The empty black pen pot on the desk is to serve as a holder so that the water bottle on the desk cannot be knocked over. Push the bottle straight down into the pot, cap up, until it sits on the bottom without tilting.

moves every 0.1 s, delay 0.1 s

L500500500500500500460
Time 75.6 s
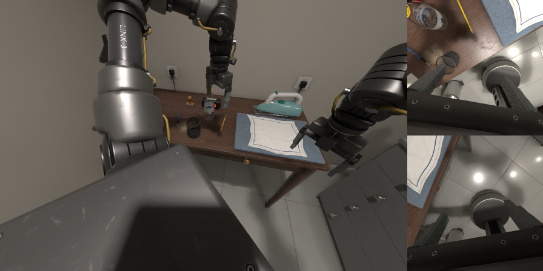C546 R586590312500600500554500416110e581501248 L514581383500600500554500416110e458492361

L499500506500500500460
L498501516500500500460
L496502528500500500465
L495503539
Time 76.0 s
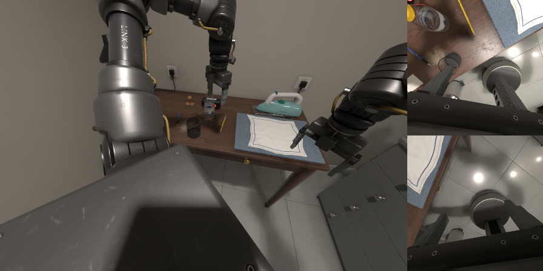C546 R586590312500600500554500416110e581501249 L514581388500600500554500416070e459493362

L494504547
L494504552
L493504553
L493504553
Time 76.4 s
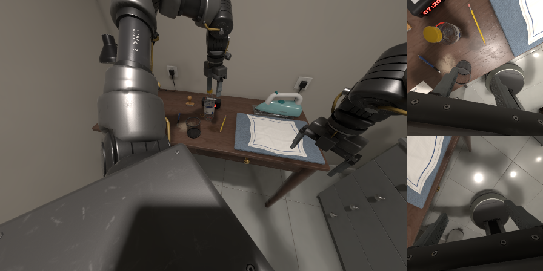C546 R586590312500600500554500416110e581501248 L512582404500600500554500416064e463495364

L493504551
L494504546
L495503537
L497502527
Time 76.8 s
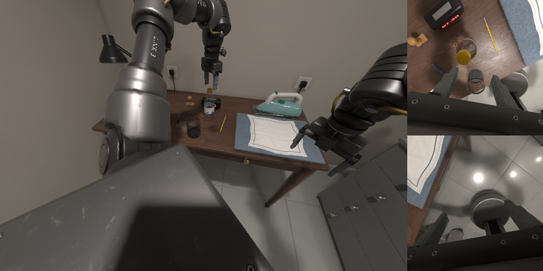C546 R586590312500600500554500416110e581501248 L509584423500600499554500416064e474500368

L498501516
L499500507
hold
L500499500
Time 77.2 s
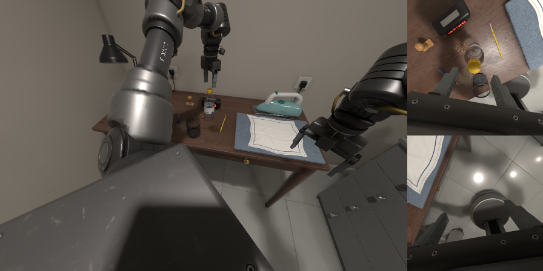C546 R586590312500600500554500416110e581501248 L508584429500600500554500416064e479504370

hold
L500501500
L500508501
L501515503
L501523503
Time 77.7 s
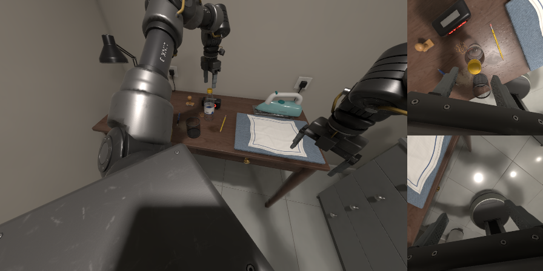C546 R586590312500600500554500416110e581501249 L508586429500600500554500416064e479504370

L501525503
L500522501
L500515500
L500507499
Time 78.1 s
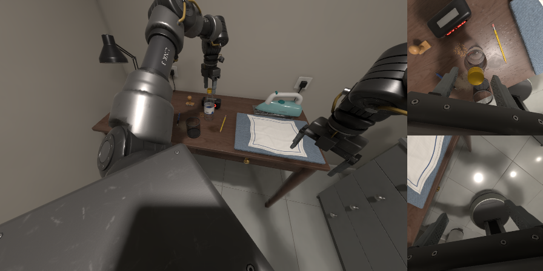C546 R586590312500600500554500416110e581501248 L508595430500600500554500416064e479510373

hold
hold
L500499500500500500460
L500500500500500500460
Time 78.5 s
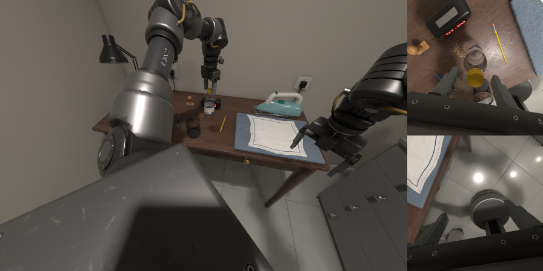C546 R586590312500600500554500416110e581501248 L508596430500600500554500416064e479510373

L500500500500500500460
L500500500500500500460
L500499500500500500468
hold
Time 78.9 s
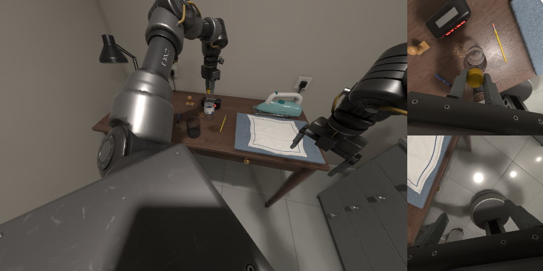C546 R586590312500600500554500416110e581501248 L508596430500600500554500416030e479510373

hold
L500494499
L500486499
L500475499
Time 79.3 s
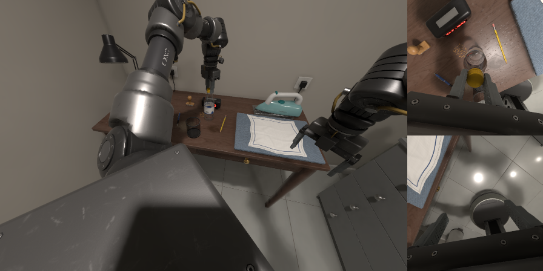C546 R586590312500600500554500416110e581501248 L508594430500600500554500416030e479509372

L500464499
L499455497
L497449494
L491451486
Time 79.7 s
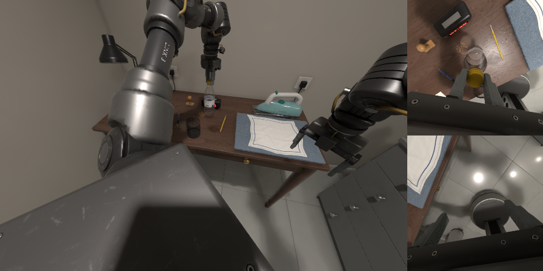C546 R586590312500600500554500416110e581501248 L508581430500600500554500416030e480504370

L484456476
L477469466
R499499499 L472481459
L469493455
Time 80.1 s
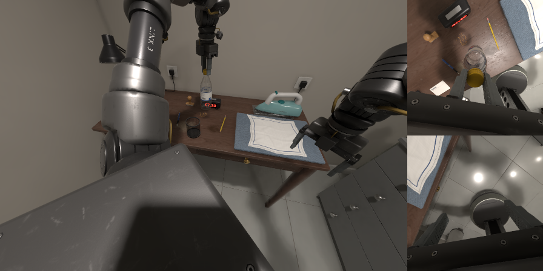C546 R586590312500600500554500416110e581501249 L502566420500600501554501416030e473492362

L469499455e441489483
L471503456
L475503460
L480503467
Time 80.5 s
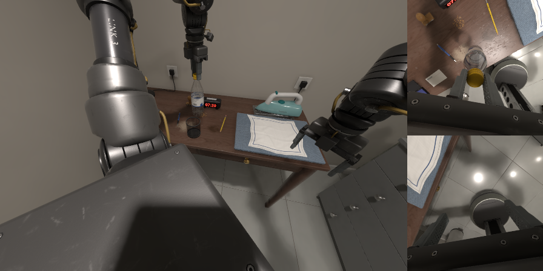C546 R586590312500600500554500416110e581501248 L490566402500600501554500416030e447488355

L484502476
L490501486
hold
hold
